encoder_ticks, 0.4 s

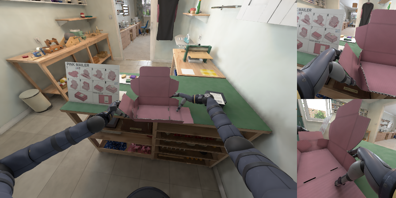R joints 47 24 -25 49 102 -69 -42, 659 -160 35, -13 69 -72, 76 53 38, 96, tips 21 -12 123, 21 106 124, 4 106 125, -13 107 122, -28 104 102. L joints 31 55 -51 123 5 -52 110, 555 171 72, 45 -55 -70, -87 -44 -22, 89, tips 15 6 125, 21 -99 126, 4 -98 125, -13 -100 122, -27 -98 106. Torso joints 681. Base. Head 2 42. Camera 131 4 549, 74 2 -67, 3 -100 0
2586,2324,1767,2606,3209,1268,1569,96,21,-12,123,21,106,124,4,106,125,-13,107,122,-28,104,102,2397,2674,1468,3443,2106,1458,3295,89,15,6,125,21,-99,126,4,-98,125,-13,-100,122,-27,-98,106,681,0,0,2048,2070,2526

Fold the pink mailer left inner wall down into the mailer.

2587,2318,1769,2581,3211,1255,1520,96,-7,-25,113,22,109,123,4,107,126,-13,107,122,-28,104,102,2302,2609,1456,3522,1855,1303,3366,96,15,9,124,21,-104,125,4,-103,125,-13,-104,122,-28,-103,104,679,0,0,2048,2069,2526
